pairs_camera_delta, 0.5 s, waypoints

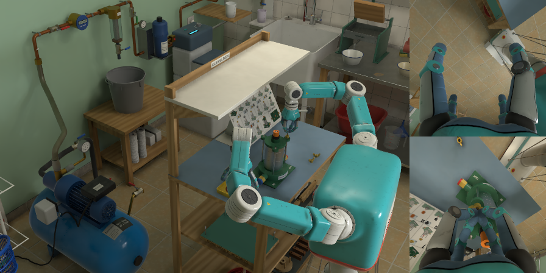R 400 -29 2320, 0 84 55, -66 41 -63, 2, tips 0 -8 120, 6 0 119, 0 8 120, -7 0 119. L 134 181 1866, 0 84 55, 47 -48 74, 126, tips 0 73 123, 73 0 123, 0 -73 123, -73 0 123. Base. Camera 1486, 0 -84 -55

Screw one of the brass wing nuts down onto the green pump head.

R: position x=-1 y=+1 z=+0 rotation rx=+0.4 ry=-22.9 rz=-15.3 grip=+1 thumb thumb_x=+0 thumb_y=+0 thumb_z=+4 index index_x=+1 index_y=+0 index_z=+4 middle middle_x=+0 middle_y=+0 middle_z=+4 ring ring_x=+0 ring_y=+0 ring_z=+4 | L: position x=-1 y=+0 z=+1 | base forward=+0 left=+0 turn_left=+0.0
